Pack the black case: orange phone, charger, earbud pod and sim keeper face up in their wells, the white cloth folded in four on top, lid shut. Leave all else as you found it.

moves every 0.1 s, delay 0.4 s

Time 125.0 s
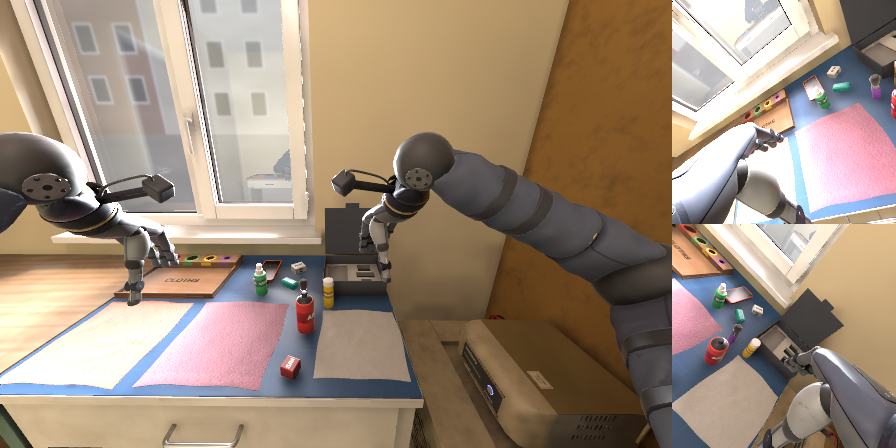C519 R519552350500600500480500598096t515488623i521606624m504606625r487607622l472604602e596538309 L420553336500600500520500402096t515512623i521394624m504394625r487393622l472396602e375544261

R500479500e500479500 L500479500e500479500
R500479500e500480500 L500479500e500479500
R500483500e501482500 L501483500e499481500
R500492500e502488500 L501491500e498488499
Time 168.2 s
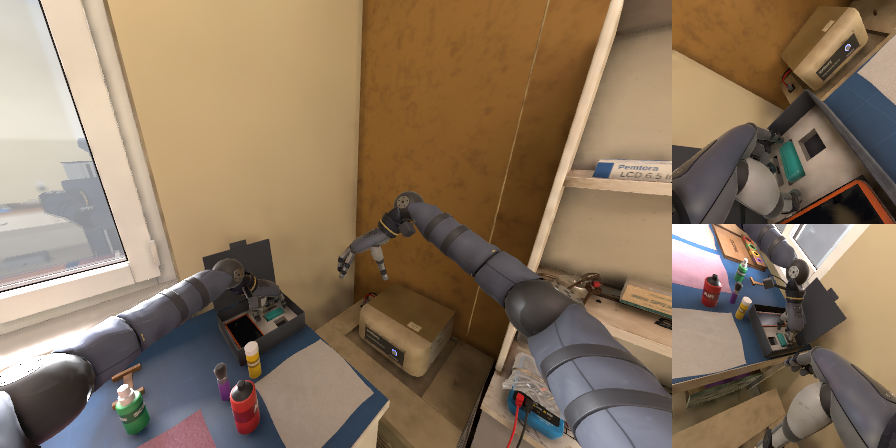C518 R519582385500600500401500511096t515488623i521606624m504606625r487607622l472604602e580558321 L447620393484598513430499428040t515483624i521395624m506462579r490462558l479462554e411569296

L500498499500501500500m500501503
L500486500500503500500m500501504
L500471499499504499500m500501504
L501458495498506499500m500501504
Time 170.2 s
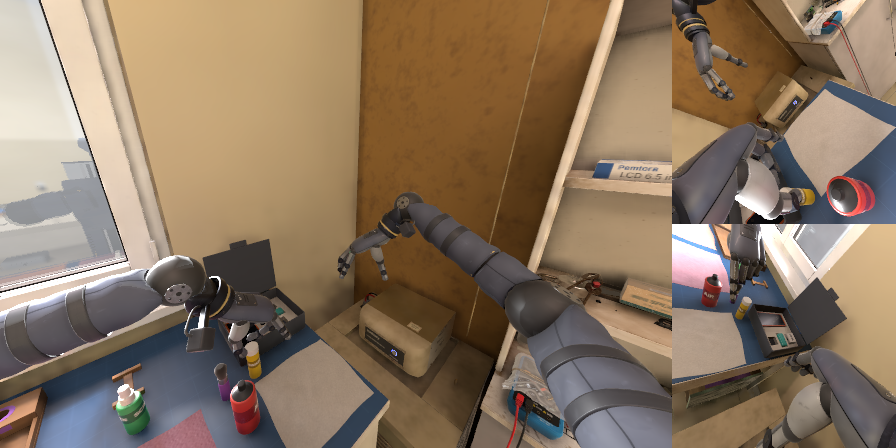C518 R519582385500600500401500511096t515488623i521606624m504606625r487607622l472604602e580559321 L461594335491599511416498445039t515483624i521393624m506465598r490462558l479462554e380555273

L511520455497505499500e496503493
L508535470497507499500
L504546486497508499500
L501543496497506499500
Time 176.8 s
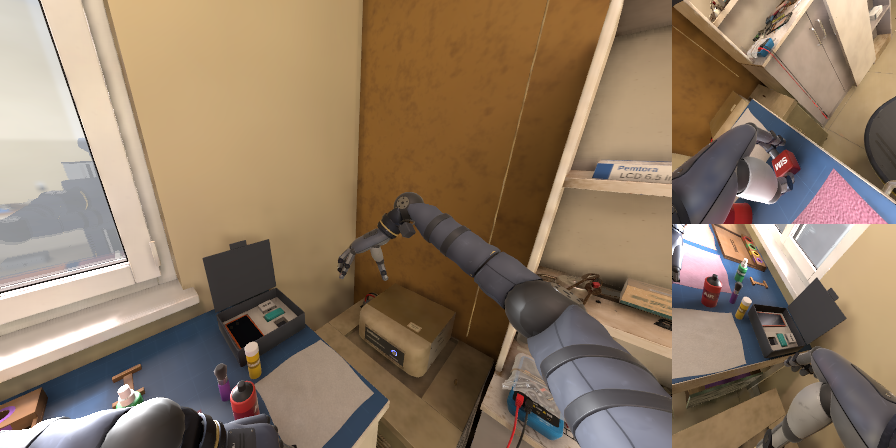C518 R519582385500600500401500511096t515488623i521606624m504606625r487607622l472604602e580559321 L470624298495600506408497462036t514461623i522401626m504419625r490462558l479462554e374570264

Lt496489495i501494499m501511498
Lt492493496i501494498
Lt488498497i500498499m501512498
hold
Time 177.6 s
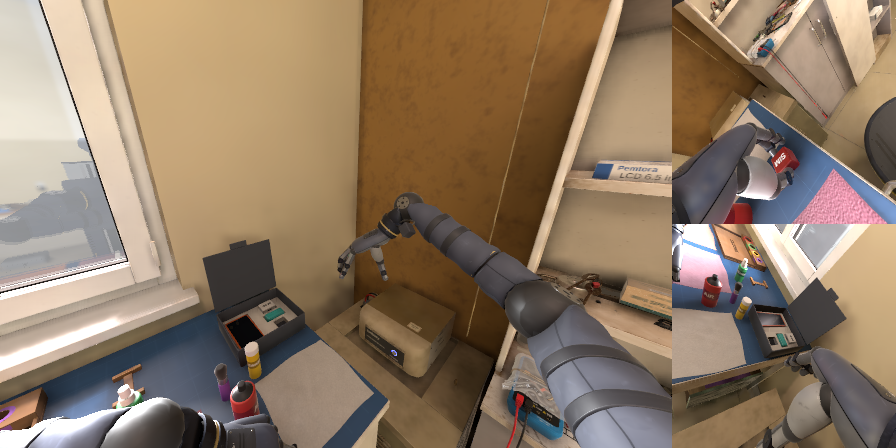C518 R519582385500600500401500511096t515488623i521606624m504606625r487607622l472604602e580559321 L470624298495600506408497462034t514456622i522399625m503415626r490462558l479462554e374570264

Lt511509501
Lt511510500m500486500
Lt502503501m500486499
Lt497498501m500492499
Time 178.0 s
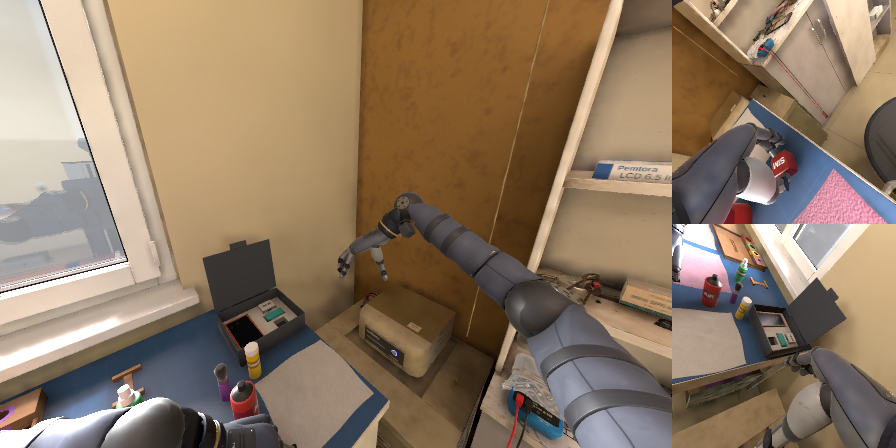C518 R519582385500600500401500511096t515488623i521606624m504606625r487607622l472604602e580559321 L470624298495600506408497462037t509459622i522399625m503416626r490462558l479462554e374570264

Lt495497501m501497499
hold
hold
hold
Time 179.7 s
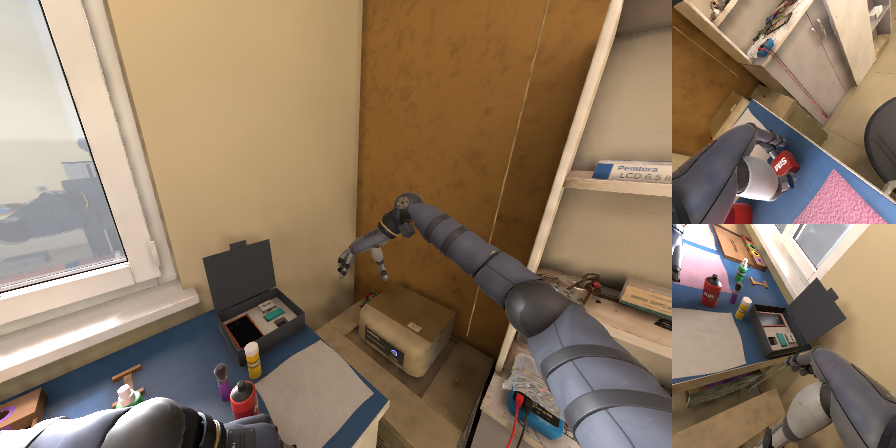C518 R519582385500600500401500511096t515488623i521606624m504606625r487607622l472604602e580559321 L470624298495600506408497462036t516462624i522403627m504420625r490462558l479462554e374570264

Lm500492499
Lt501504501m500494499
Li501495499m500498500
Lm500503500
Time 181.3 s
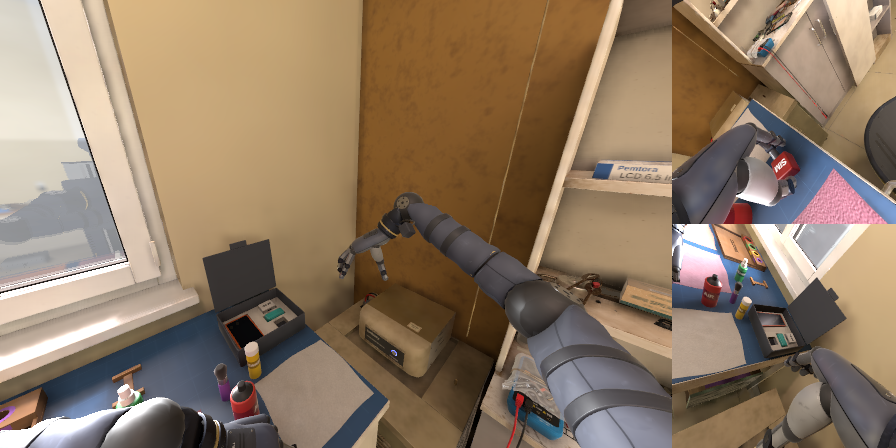C518 R519582385500600500401500511096t515488623i521606624m504606625r487607622l472604602e580559321 L470624298495600506408497462042t514466625i522401626m504418625r490462558l479462554e374570264

Le500493501
hold
Li500502500
Lt501505500i499494498m500507500
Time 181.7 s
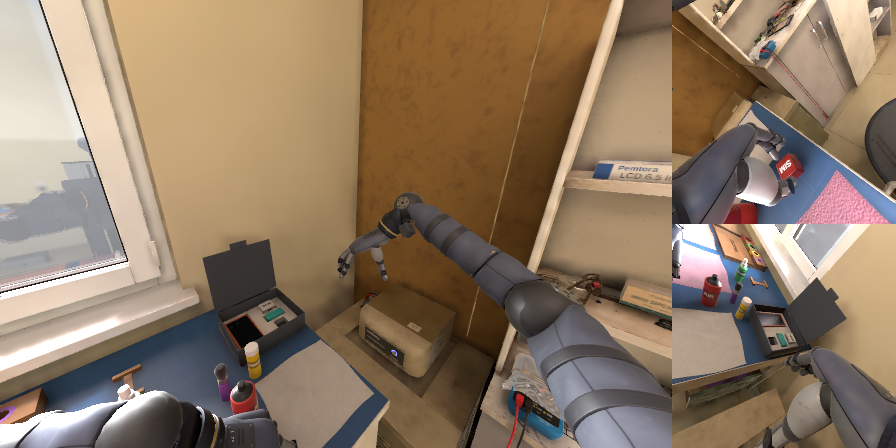C518 R519582385500600500401500511096t515488623i521606624m504606625r487607622l472604602e580559321 L470620298495600506408497462041t514466625i522402627m504418625r490462558l479462554e374568264

Li499494498m500506502
Li500497499m500513497
Lm501513497
Li500502500m501513496
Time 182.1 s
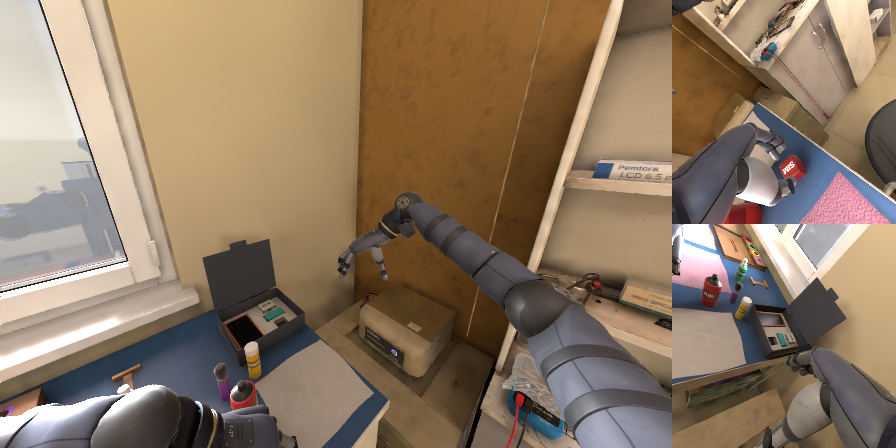C518 R519582385500600500401500511096t515488623i521606624m504606625r487607622l472604602e580559321 L470619298495600505408497462039t514466625i522407627m504418625r490462558l479462554e374566264

Lm501512495
Li500502500m500512494
Lm500511494
Lm500511493
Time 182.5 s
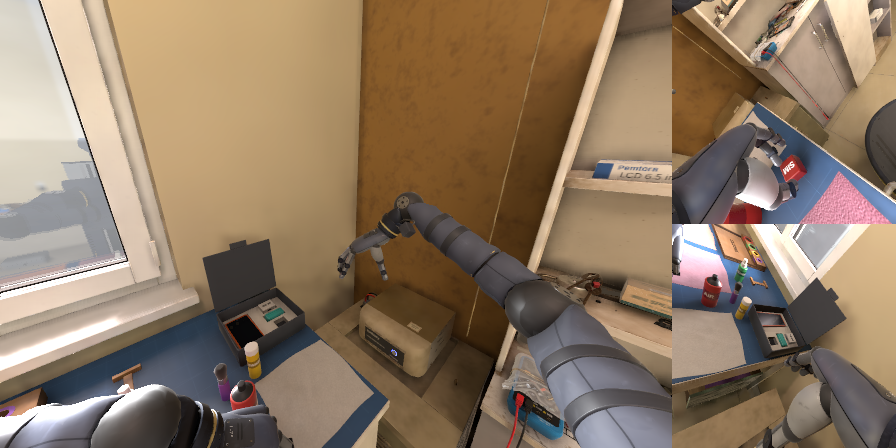C518 R519582385500600500401500511096t515488623i521606624m504606625r487607622l472604602e580559321 L470619298495600506408497462039t515471625i521402626m504432624r490462558l479462554e374566264

Lm501510493
Lm501510492
Lm501509492
Lm502508491
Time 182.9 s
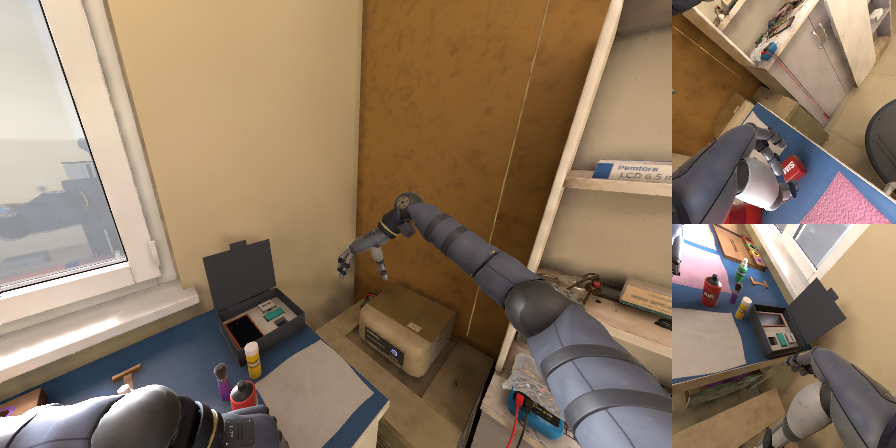C518 R519582385500600500401500511096t515488623i521606624m504606625r487607622l472604602e580559321 L470619298495600506408497462030t515471625i521405626m504447617r490462558l479462554e374566264

Lm500508491
L500500500500497499500m500507491
L499501501501492499500m499507490
L499503501501488500500m500506490
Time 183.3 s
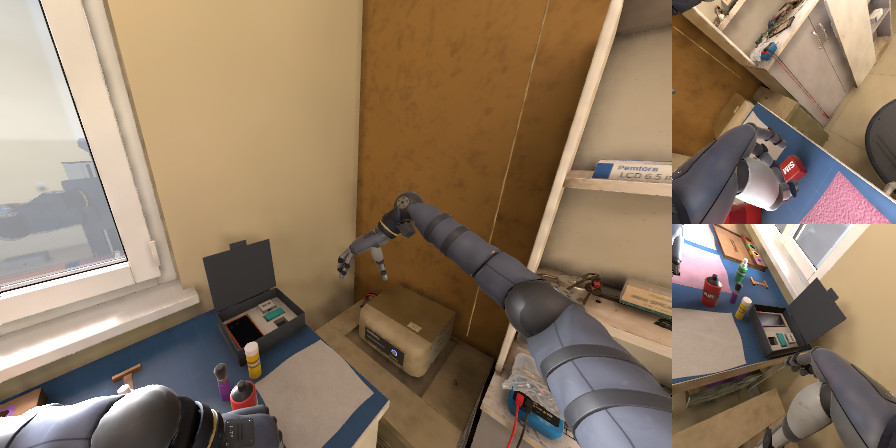C518 R519582385500600500401500511096t515488623i521606624m504606625r487607622l472604602e580559321 L470619298495600506408497462024t515471625i521405626m506460607r490462558l479462554e374566264

L499504501500487500500m500505491
L499504501500489500500t499499500m500503493
L499505501501493500500m500501494
L499508499501496500500m500501495
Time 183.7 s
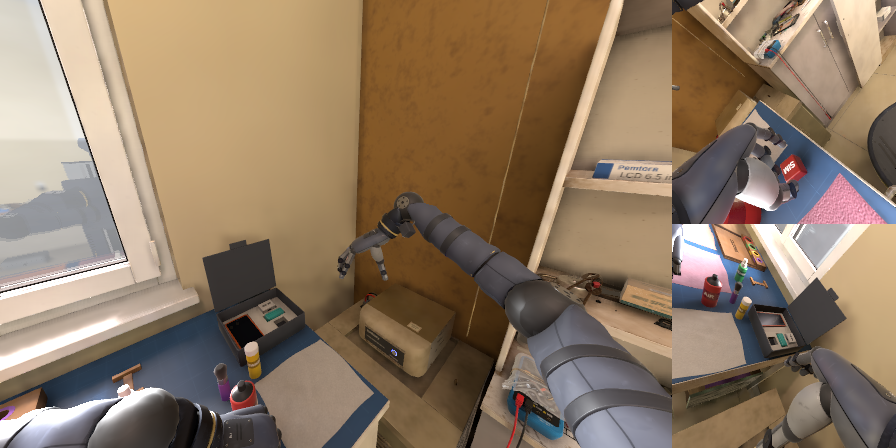C518 R519582385500600500401500511096t515488623i521606624m504606625r487607622l472604602e580559321 L470619298495600506410498457020t516472625i521405626m506469596r490462558l479462554e374567263

L499511499m500500495
L500508500m500500495
Lm500500495
Lm500499496
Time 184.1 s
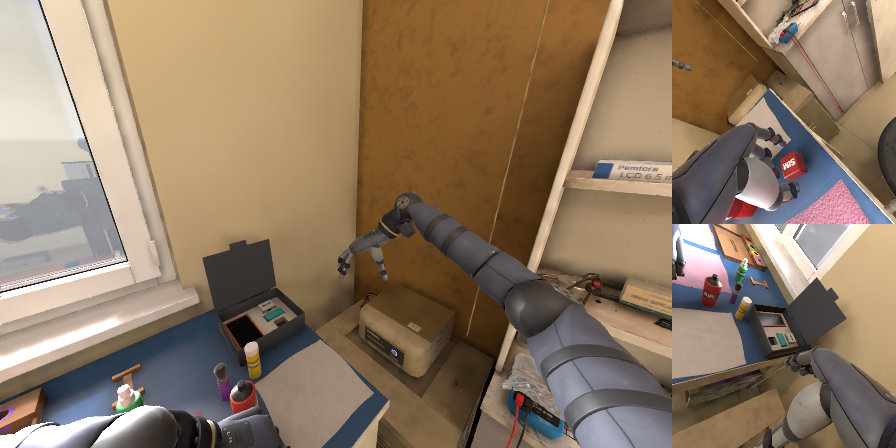C518 R519582385500600500401500511096t515488623i521606624m504606625r487607622l472604602e580559321 L470621299494600506418499442018t516472625i521405626m505472587r490462558l479462554e374570264

Lm500499496
Lt500491500i500504500m500499496
Lt500487499i500511501m500499496
Li500511501m500498497
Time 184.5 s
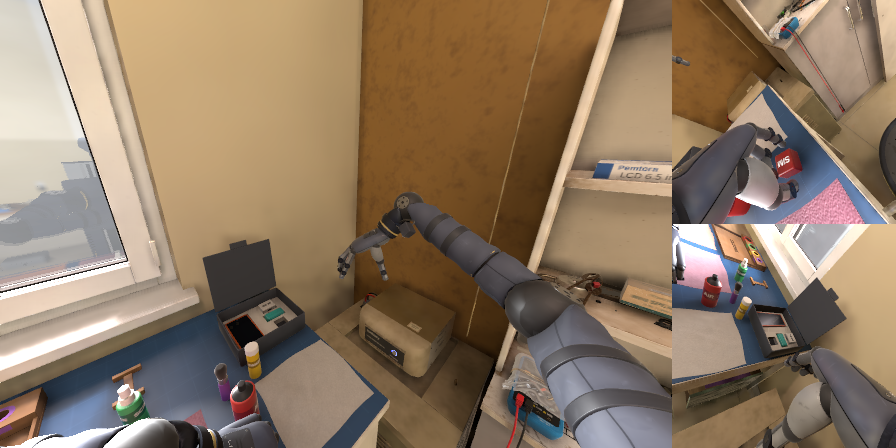C518 R519582385500600500401500511096t515488623i521606624m504606625r487607622l472604602e580559321 L470624299494600506419499442018t515471625i521405626m505472583r490462558l479462554e374571263

Lt500494499i500509500m500498496
Li500505499m500499495
Lt500496499i500504499m500499495
Lt500492497i500505499m500499495
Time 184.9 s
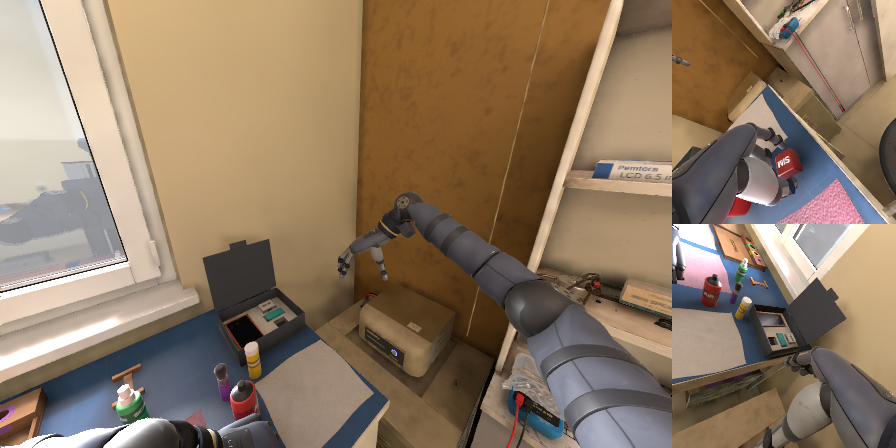C518 R519582385500600500401500511096t515488623i521606624m504606625r487607622l472604602e580559321 L470624299494600506419499442010t515465625i521410626m505470578r490462558l479462554e374571264

Li499508499m500498496
Lt500491497i499510499m500498497
Lt501491496i499513498m500498496
Lt502490496i499513499m500498497
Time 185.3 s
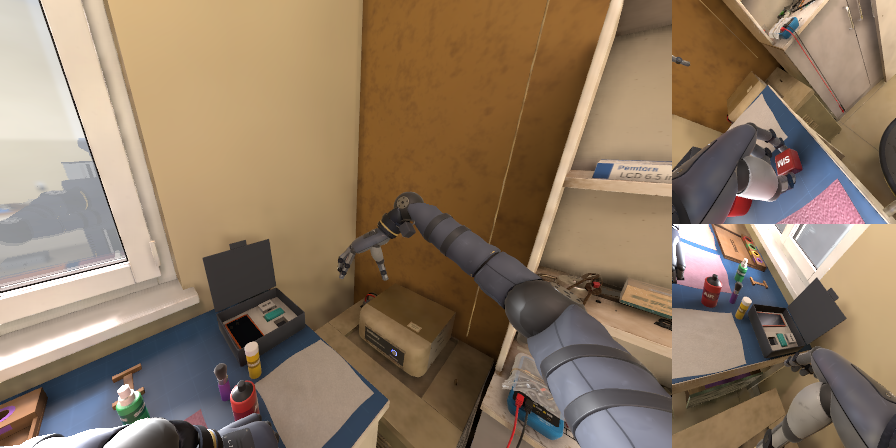C518 R519582385500600500401500511096t515488623i521606624m504606625r487607622l472604602e580559321 L470624299494600506419499442004t515461624i521417626m505467574r490462558l479462554e374571264

hold
hold
L500488500
L500475500499499500500
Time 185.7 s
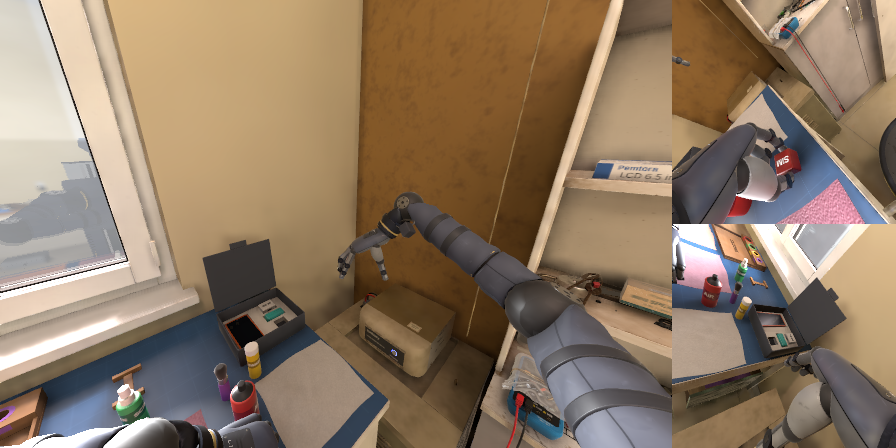C518 R519582385500600500401500511096t515488623i521606624m504606625r487607622l472604602e580559321 L470624299494600506419499442003t514460624i521418625m505465569r490462558l479462554e374571264

L500467500499498500500
L500465500500497500500
Re500499500 L500464500500497500500e501476503
L500464500
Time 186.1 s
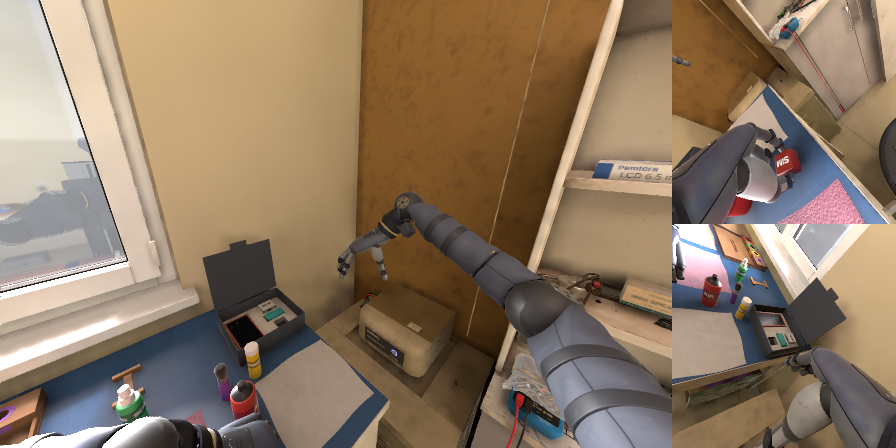C518 R519582385500600500401500511096t515488623i521606624m504606625r487607622l472604602e580559321 L470620299494600506419499442004t514460623i521418625m505464567r490462558l479462554e374568264

L500464501500498501500
L500465503500497501500
L499469512499497500500
L497475521499497500500
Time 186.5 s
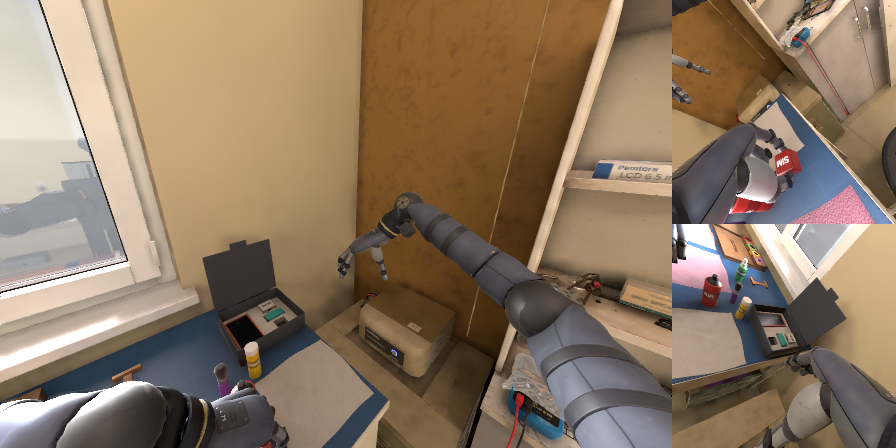C518 R519582385500600500401500511096t515488623i521606624m504606625r487607622l472604602e580559321 L470605299494600505421499438004t514460623i521418625m505464567r490462558l479462554e374559265

L494487533500496500500
L493499542500496500500
L493508547500496500500e509504512
L492512549500496501500
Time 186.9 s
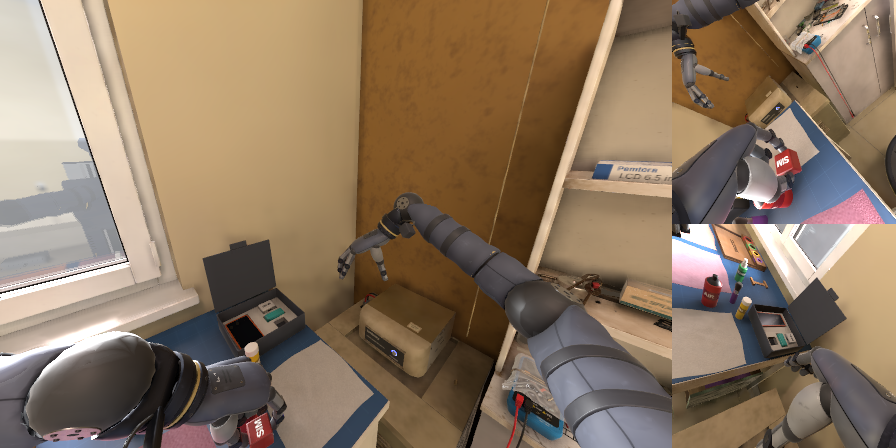C518 R519582385500600500401500511096t515488623i521606624m504606625r487607622l472604602e580559321 L469593301494600505423498436004t514460623i521418625m505464567r490462558l479462554e375553266

L492513550500496501500
L492513550500497500500
L492514549500497500500
L492514549501496500500e516506517
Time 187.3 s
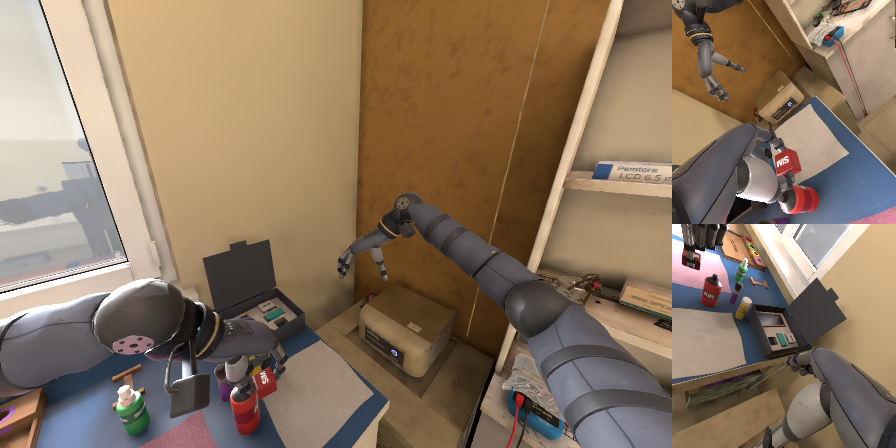C518 R519582385500600500401500511096t515488623i521606624m504606625r487607622l472604602e580559321 L467590318493600503427497431004t514460623i521418625m505464567r490462558l479462554e378553270

L492513550501496500500e517506517
L492512550501496500500e520507519
L492513550501496501500e523507519
Re500499500 L492514550501497501500e526507521
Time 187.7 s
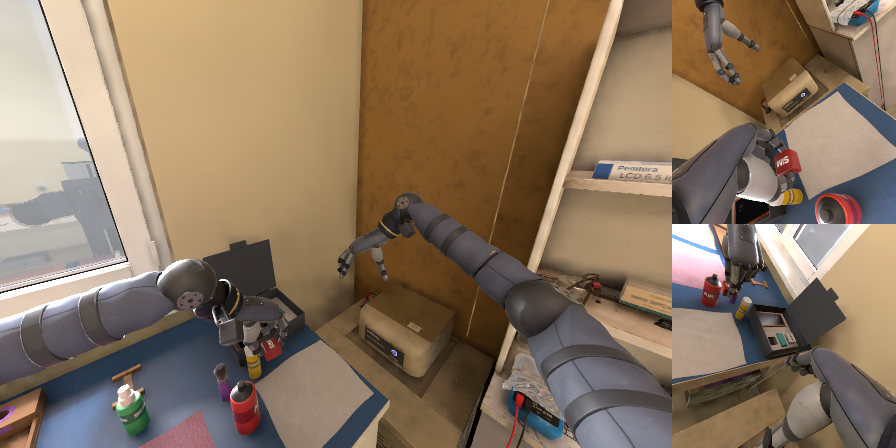C518 R519582385500600500401500511096t515488623i521606624m504606625r487607622l472604602e580559321 L463596340492600502431496428004t514460623i521418625m505464567r490462558l479462554e384557277

L492513550500497500500e530507520
L493510548501496500500
L494511538
L496507528501498500500
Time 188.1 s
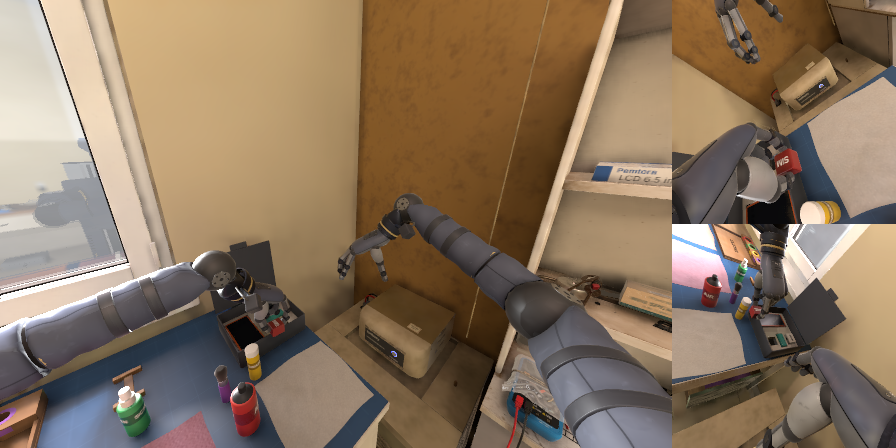C518 R519582385500600500401500511096t515488623i521606624m504606625r487607622l472604602e580559321 L460602362492600501435496424004t514460623i521418625m505464567r490462558l479462554e393560285

L498503515
hold
L500500500
hold
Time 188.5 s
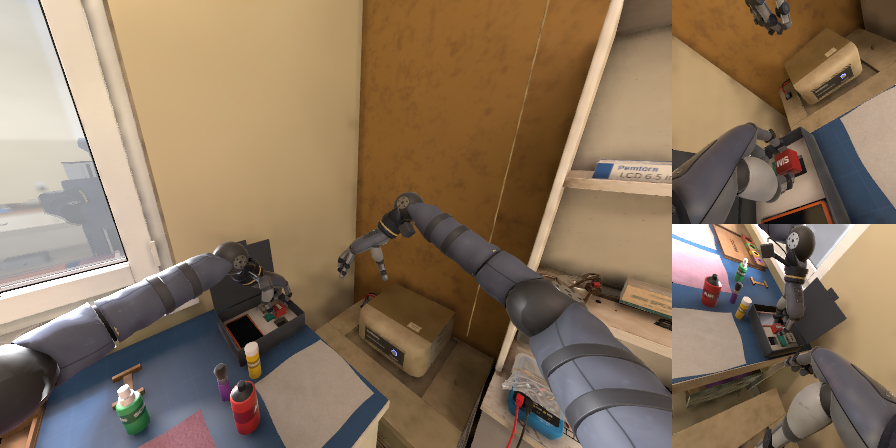C518 R519582385500600500401500511096t515488623i521606624m504606625r487607622l472604602e581558321 L456607382492600500439495421004t514460623i521418625m505464567r490462558l479462554e408563295

L500502500
L500509499
L499517499501500499500
L499519499
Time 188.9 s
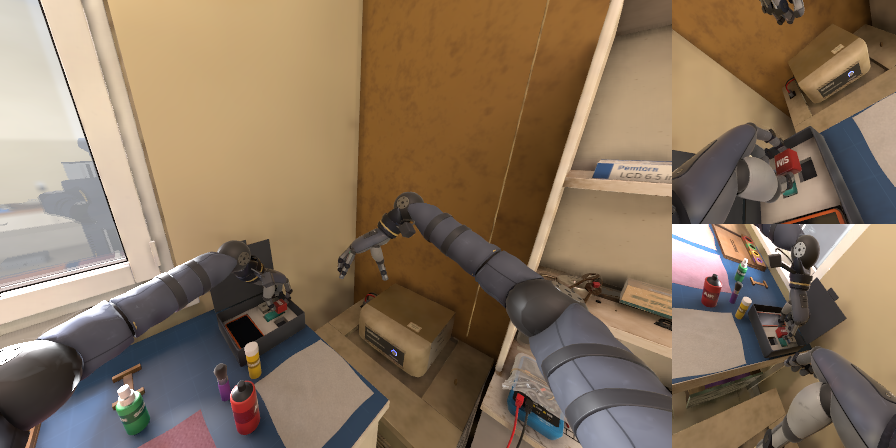C518 R519582385500600500401500511096t515488623i521606624m504606625r487607622l472604602e581558321 L456608385492600501439496421004t514460623i521418625m505464567r490462558l479462554e409563295

L499516499501500499500
L500513500
L500512500
L500511500
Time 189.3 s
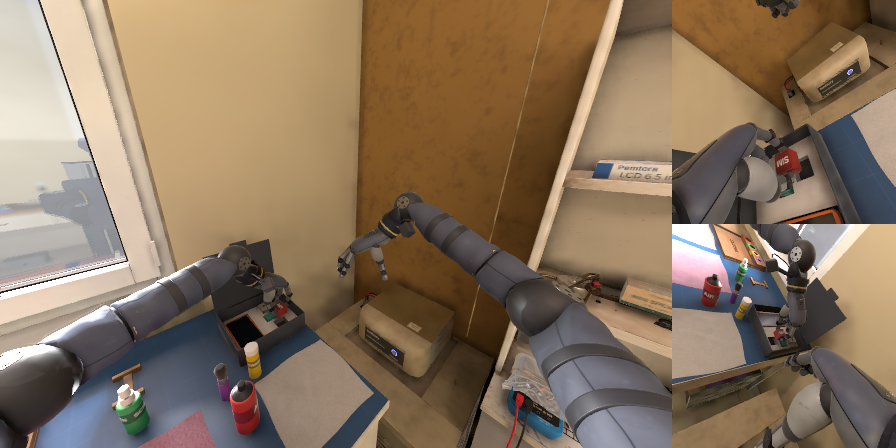C518 R519582385500600500401500511096t515488623i521606624m504606625r487607622l472604602e580558321 L456612385492600501439496421004t514460623i521418625m505464567r490462558l479462554e409565295

L499510500
L500506500
hold
hold
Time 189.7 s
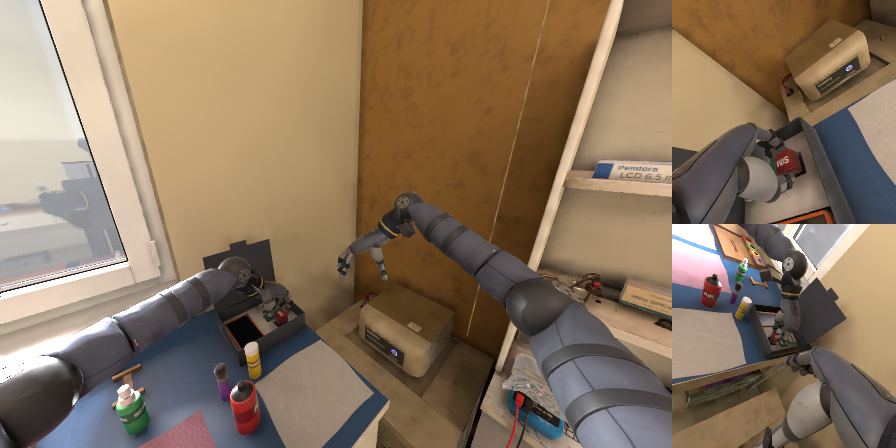C518 R519582385500600500401500511096t515488623i521606624m504606625r487607622l472604602e581558321 L456618385493600502439498421004t514460623i521418625m505464567r490462558l479462554e408569294

Lt502498501i501505500m500497498
Lt503498501i500490500
Lt504496499i500486499m500497497
Lt503494498i499486499
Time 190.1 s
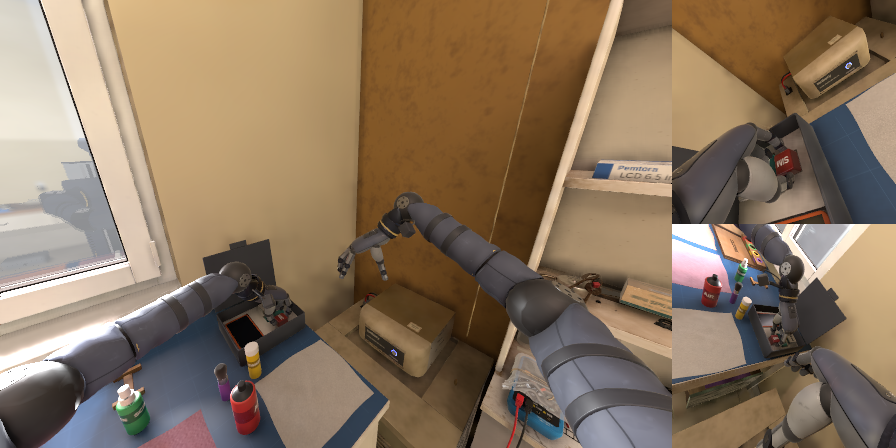C518 R519582385500600500401500511096t515488623i521606624m504606625r487607622l472604602e581558321 L456621385493600502439498420004t514460623i520418625m505464567r490462558l479462554e408571294

L500501500t500498499i499491499
Lt498499499i499498500
Lt496500498i500506501
Lt495502499i500507501
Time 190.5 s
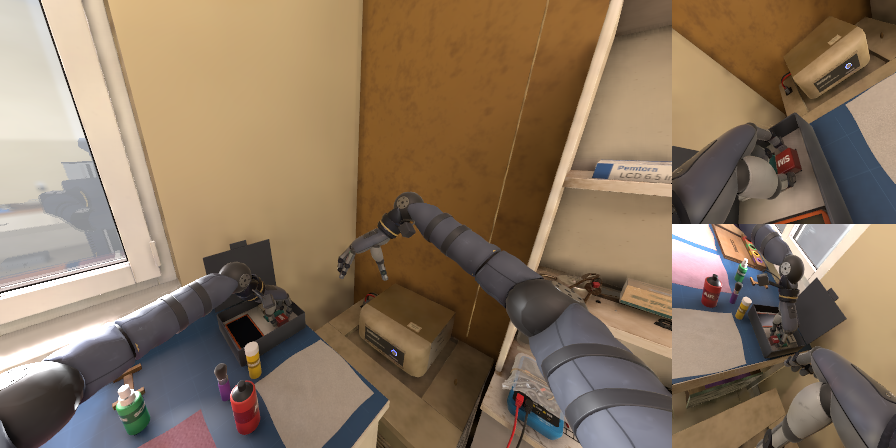C518 R519582385500600500401500511096t515488623i521606624m504606625r487607622l472604602e581558321 L456621385493600502439498421009t517458624i521408625m505460564r490462558l479462554e408571294

Lt497501498i501510501
Lt500501500i501511500
Lt502501501i502511500
Lt502501502
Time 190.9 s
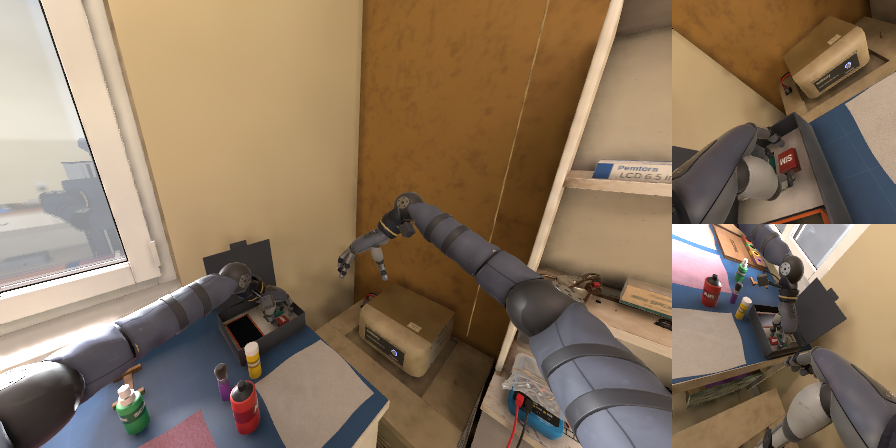C518 R519582385500600500401500511096t515488623i521606624m504606625r487607622l472604602e581558321 L456621385493600502439498421011t515458623i520404625m505460564r490462558l479462554e408571294

Lt503499501i501501500
Lt504495500i499495500
Lt505493499i498492500
Lt504491498i496491499
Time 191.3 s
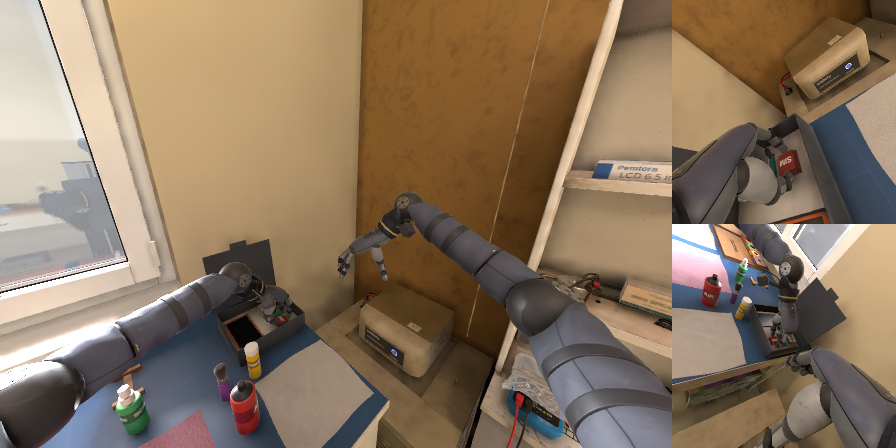C518 R519582385500600500401500511096t515488623i521606624m504606625r487607622l472604602e581558321 L456621385493600503439498421008t513460623i521415625m505460564r490462558l479462554e408571294

Lt502493498i496491499
Lt499495498i498493499
R501500500 Lt497499498i501498500
Lt495502499i503504501
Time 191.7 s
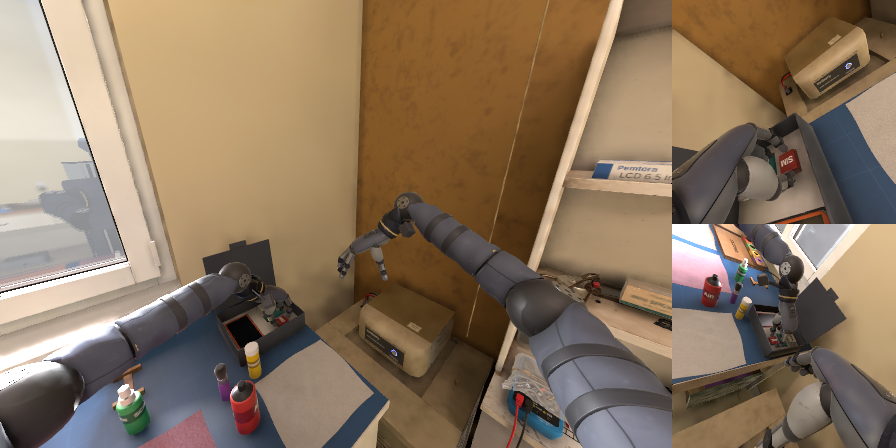C518 R519582385500600500401500511096t515488623i521606624m504606625r487607622l472604602e581558321 L456621385493600502439498420007t517458624i521413626m505460564r490462558l479462554e408571294

Lt495505499i503508501
Lt497505499i504513501
L500500500t500504501i503514501
R499500500 Lt502501502i502513500
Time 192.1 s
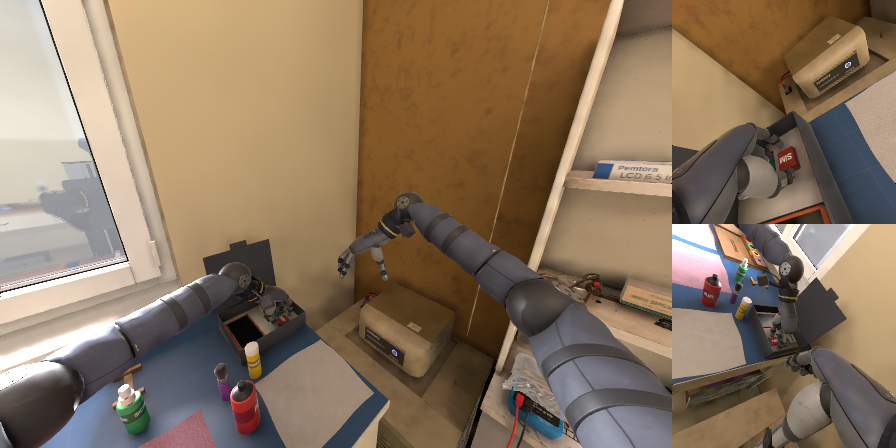C518 R519582385500600500401500511096t515488623i521606624m504606625r487607622l472604602e581558321 L455621385493600502439498421009t517455623i518404625m505460564r490462558l479462554e408571294

L499495499499501500500t503500502i500506500
L499483499499504500500i497498500e500489501
L503471493499508499500t501500501i495491499
L510465482500510498500i496488499
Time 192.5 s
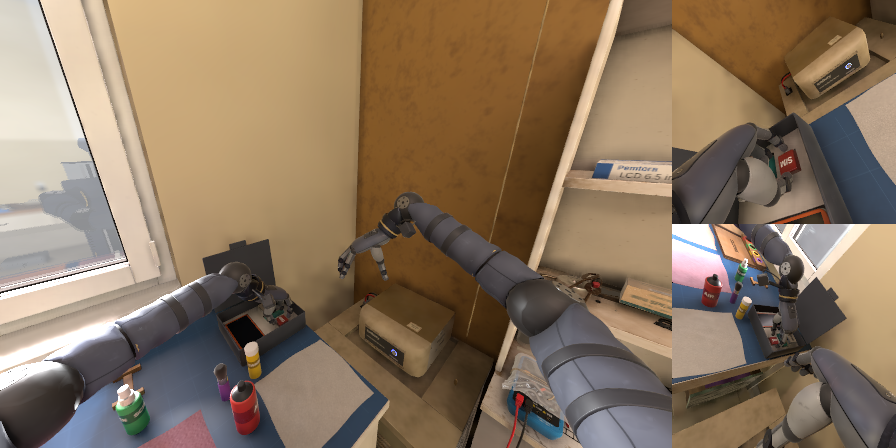C518 R519582385500600500401500511096t515488623i521606624m504606625r487607622l472604602e581558321 L456621385493600503439498420008t512460622i522415626m505460564r490462558l479462554e408571294

L518473471499511498500i500493499
L524490463499510499500i502499500
R496503497500498500500 L527504458499509499500e482502489
R488512491500494500500 L527511456499507499500i501501500e484504490
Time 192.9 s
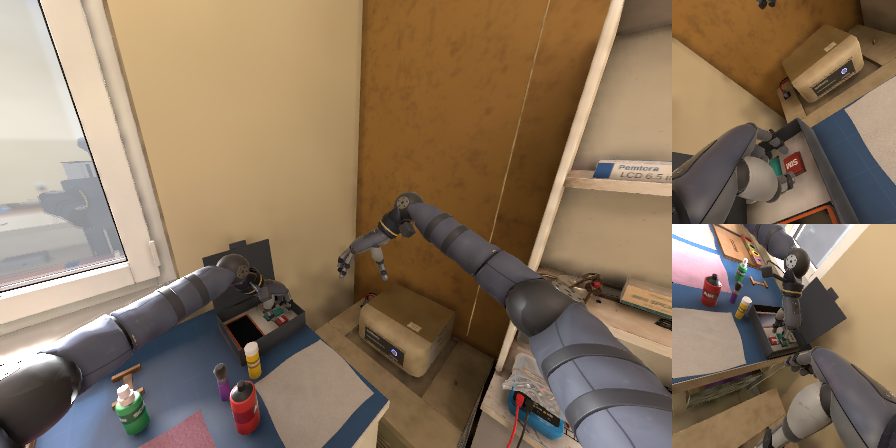C519 R519582385500600500401500511096t515488623i521606624m504606625r487607622l472604602e581558321 L456614384494600502435498424008t515461624i520415626m505460564r490462558l479462554e408567294

R478521484500490500500 L527511456499506499500e487505491
R471529478500487499500 L526512456499507499500i501500500e490505493
R467532475500486499500 L527511457499507499500e492504494
R465534474500485500500 L527512457498506499500e495505496
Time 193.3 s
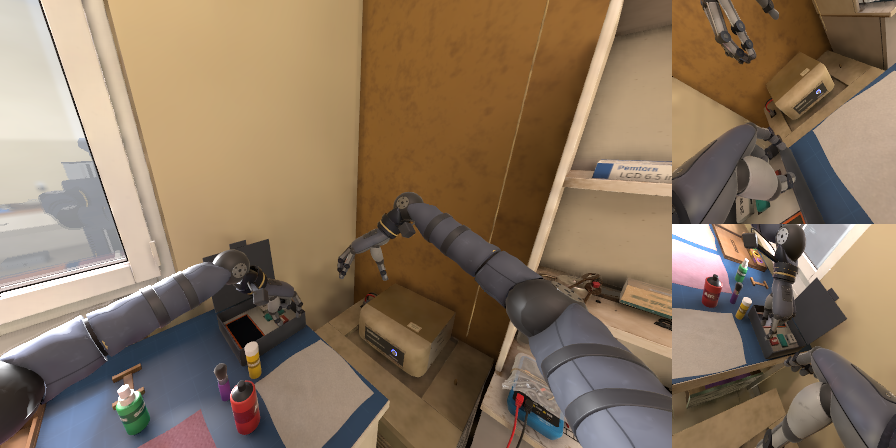C518 R518582384500600500401500510096t515488623i521606624m504606625r487607622l472604602e580558321 L466608369496600502424499435012t515461625i520409625m505460564r490462558l479462554e400566290

R465533474500484500500 L527511457498506499500
R466534474500484500500 L527511457499507499500
R466533475500485500500 L524510461499506499500
R466533474500485500500 L519508469499504499500
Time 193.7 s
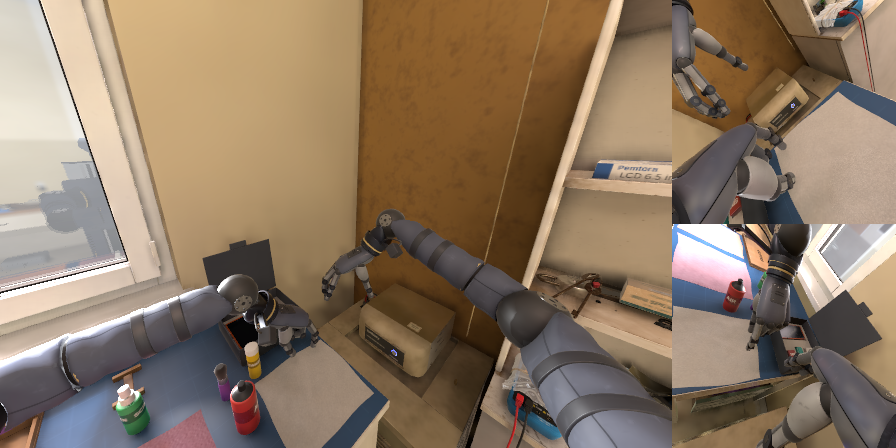C518 R507594376501600500400501492096t515488623i521606624m504606625r487607622l472604602e578565322 L478613349498600502418499443011t515461625i521409625m505460564r490462558l479462554e396568287

R469530476500486501500 L513505480500503499500
R475524481500489501500 L506502491
R484516488500493500500
R493507495 L500500500
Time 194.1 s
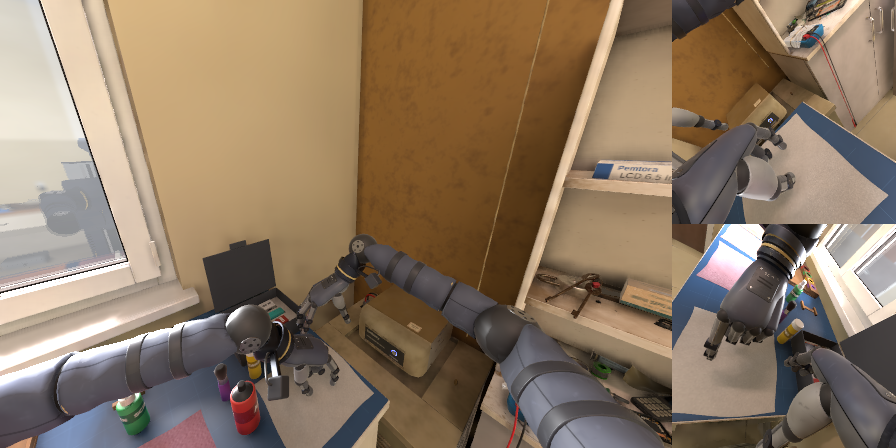C518 R491609365501600500405501469096t515488623i521606624m504606625r487607622l472604602e570573323 L489618331499600500413499451011t515461625i521409625m505460564r490462558l479462554e395571287

R499501499500499500500
hold
hold
R500500500
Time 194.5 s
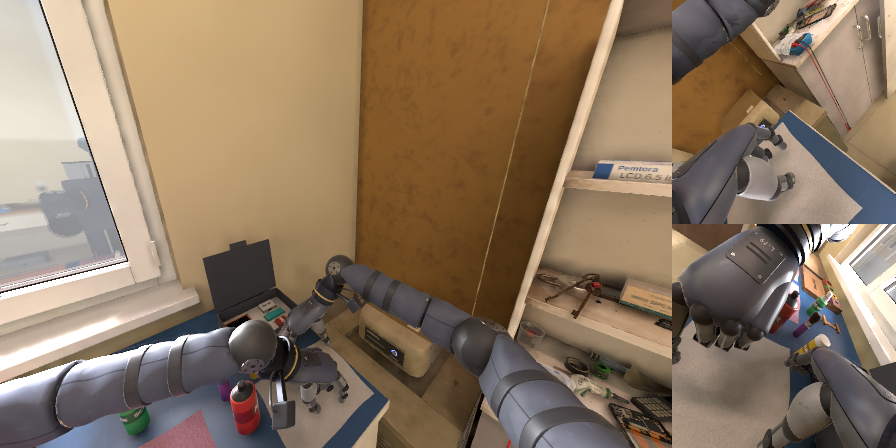C518 R480619356500600500411500454096t515488623i521606624m504606625r487607622l472604602e562579323 L492619326500600500412500453011t515461625i521409625m505460564r490462558l479462554e396572287

Li500496500m501501505
Lm501500507
Li500496500m501499507
Li500497500m500499508
Lm499498508
Lm499498508
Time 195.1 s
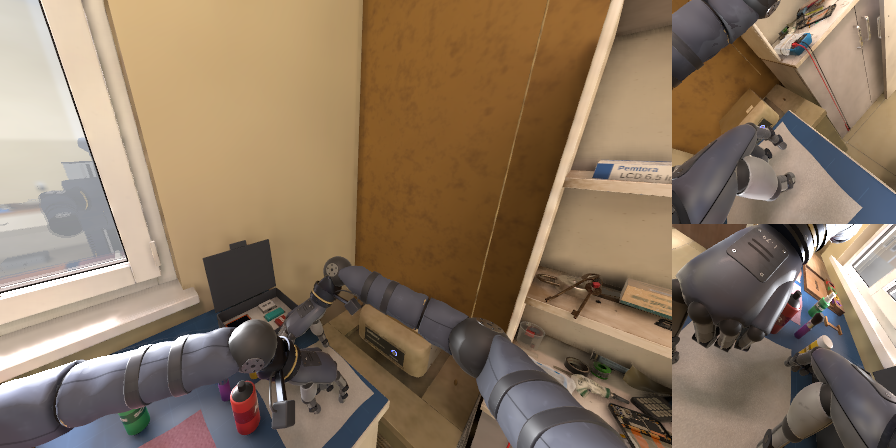C518 R480620356500600500412500453096t515488623i521606624m504606625r487607622l472604602e562579323 L492620326500600500412500453012t515461625i521408625m505460565r490462558l479462554e396572287

Lm500497508
Lm500497508
Lm500496508
Lm500496508
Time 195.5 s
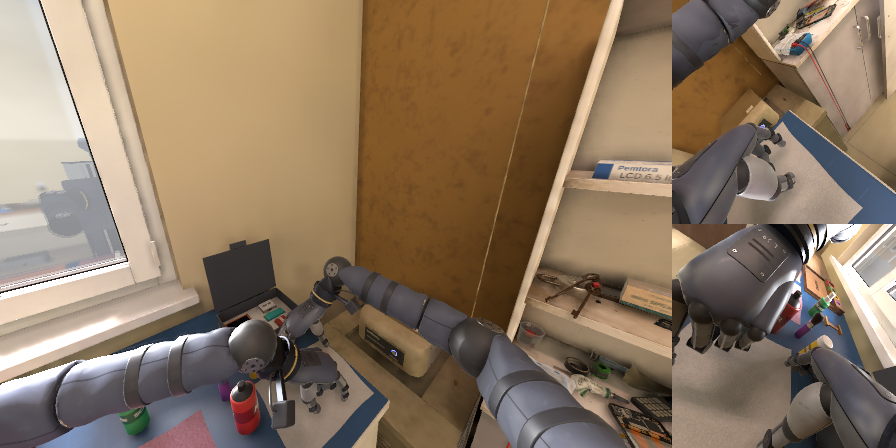C518 R480620356500600500412500453096t515488623i521606624m504606625r487607622l472604602e562579323 L492620326500600500412500453015t515461625i521403625m506459576r490462558l479462554e396572287

Lm500495508
Lm500494508
Lm499494507
Rt500505501i500498501m500495500r500496500l500497502 Lm500493507
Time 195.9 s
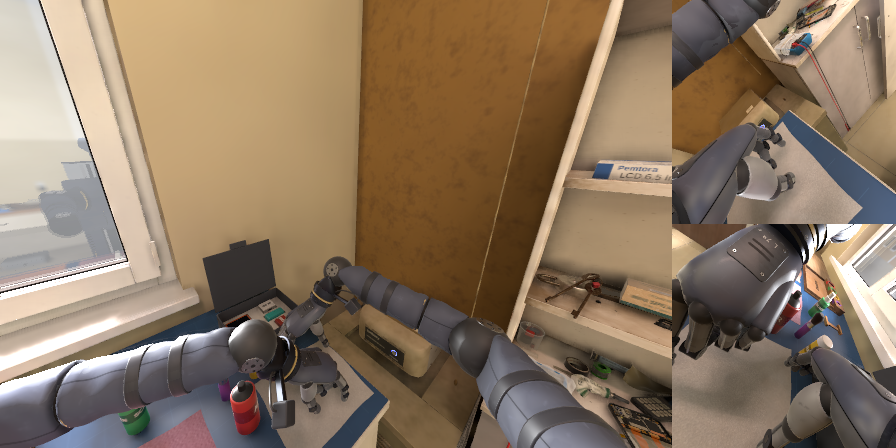C518 R480620356500600500412500453096t515488623i521606624m504606625r487607622l472604602e562579323 L492620326500600500412500453017t515461625i521403625m505455586r490462558l479462554e396572287

Rt499510502i501500500m500494500r500488502l499489506 Lm500493507
Rt498523503i500500499m500495500r498486503l496488506 Lm500492506
Rt497530502i500499500r496486502l497488505 Lm500492506
Rt499529501i499496501r497486501l498487504 Lm500491506
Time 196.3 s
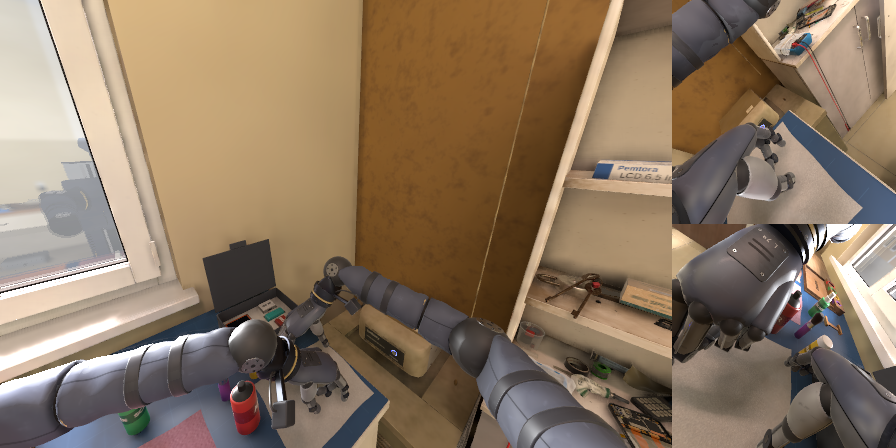C518 R480620356500600500412500453096t515488623i521606624m504606625r487607622l472604602e562579323 L492619326500600500412500453021t515461625i521403625m505448597r490462558l479462554e396572287

Rt502526498i500495501r499486500l498487503 Lm500491505
Rt503519498r501486499l499487502 Lm500490505
Rt502512498i500499500r502487498l501487501 Lm500490504
Rr502487498l503488500 Lm499489504
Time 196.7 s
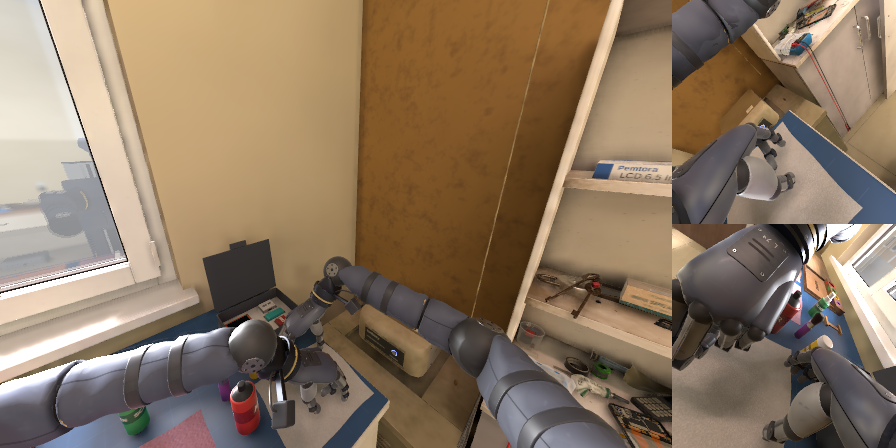C518 R480620356500600500412500453072t512515627i521604624m504600625r484590624l468590609e562579323 L492620326500600500412500453026t515461625i521403625m505438606r490462558l479462554e396572287

Rr502487497l504489500 Lm499491503
Rr501487496l504489499 Lm500494503
Rr501488495l504489498 Lm500496503
Rr501488495l504489497 Lm500497503
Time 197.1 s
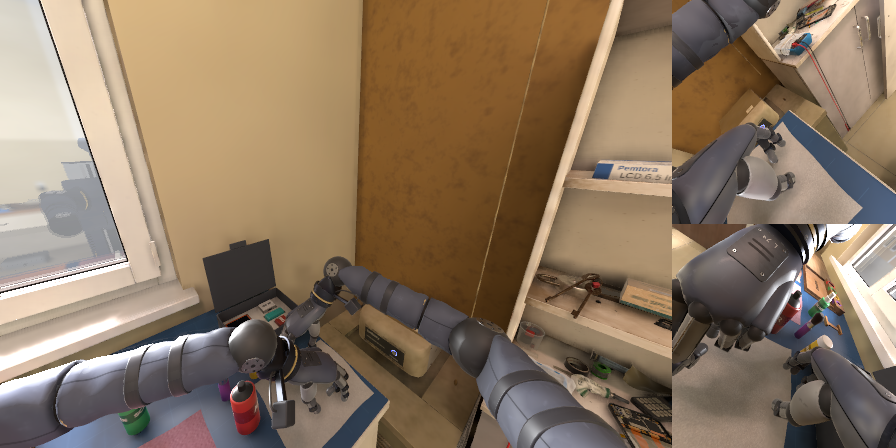C518 R480620356500600500412500453048t515537625i521599625m504600625r485574623l467574612e562579323 L492620326500600500412500453031t515461624i521403625m505427612r490462558l479462554e396572287

R500501500r502489494l504490497 L500501500m500497503
R501507500r502489493l504490496e501500500 L500508500m500496502
R501515500r502490493l504490495 L501516500m500496502
R501518501r501490492l504490495 L501518500m500496502
